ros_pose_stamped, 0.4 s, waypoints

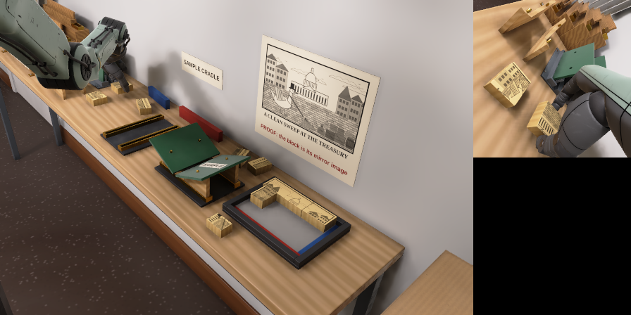R 803 244 50, 30 -18 -94, 52 85 0, 28, tips 19 23 149, 19 86 150, 8 52 82, -13 48 73. Base. Camera -346 -540 646, 80 25 -55, 32 -95 5
pose: {position: {x: 0.8033, y: 0.2444, z: 0.0500}, orientation: {x: 0.266, y: 0.948, z: -0.050, w: 0.171}}
gripper: {position: 0.0275}
thumb: {thumb_x: 0.0191, thumb_y: 0.0226, thumb_z: 0.1487}
index: {index_x: 0.0194, index_y: 0.0864, index_z: 0.1498}
middle: {middle_x: 0.0083, middle_y: 0.0521, middle_z: 0.0822}
ring: {ring_x: -0.0134, ring_y: 0.0484, ring_z: 0.0732}
base: {forward: 0.0000, left: 0.0000, turn_left: 0.000}

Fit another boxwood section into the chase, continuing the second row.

pose: {position: {x: 0.7735, y: 0.1971, z: 0.0959}, orientation: {x: 0.271, y: 0.940, z: -0.058, w: 0.198}}
gripper: {position: 0.0125}
thumb: {thumb_x: 0.0194, thumb_y: 0.0333, thumb_z: 0.1474}
index: {index_x: 0.0207, index_y: 0.0758, index_z: 0.1480}
middle: {middle_x: 0.0083, middle_y: 0.0532, middle_z: 0.0767}
ring: {ring_x: -0.0135, ring_y: 0.0502, ring_z: 0.0684}
